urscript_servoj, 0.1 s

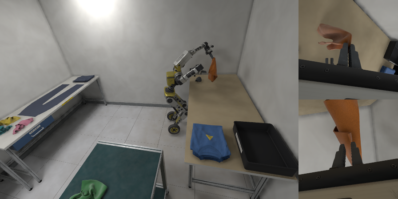R joints 130 16 -109 131 -137 86 118, 440 -1 1052, 96 13 -26, -14 99 0, 15. L joints 133 12 -90 53 -66 87 56, 526 20 1243, 46 -35 -82, 3 -91 41, 4. Torso joints 298. Base. Camera -172 -1970 1913, -11 84 -54, 99 5 -13
servoj([2.2744, 0.2736, -1.9041, 2.2923, -2.3872, 1.5046, 2.0641]) # right
rq_move(221) # right
servoj([2.3284, 0.2119, -1.5651, 0.9245, -1.1466, 1.5218, 0.9761]) # left
rq_move(245) # left
set_torso([0.298])
set_base([0.000, 0.000, 0.0000])

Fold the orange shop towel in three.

servoj([2.2701, 0.2766, -1.9092, 2.2850, -2.3947, 1.4971, 2.0596]) # right
rq_move(172) # right
servoj([2.3285, 0.2118, -1.5654, 0.9241, -1.1466, 1.5214, 0.9790]) # left
rq_move(251) # left
